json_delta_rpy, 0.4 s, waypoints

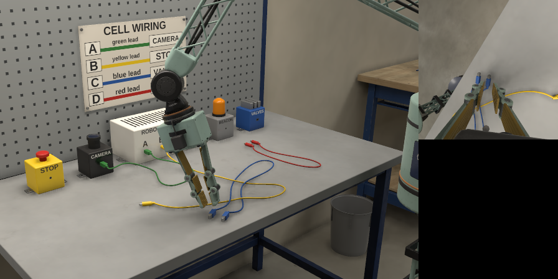R 712 -357 51, -16 30 -94, 44 -83 -35, 27. Base. Camera 1589 652 711, -62 -71 -34, -75 66 0

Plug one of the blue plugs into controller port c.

{"arm": {"position": {"x": -1.7, "y": 2.9, "z": -21.4}, "grip": 0.10}, "base": {"forward": 0.1, "left": 0.0, "turn_left": 0.0}}
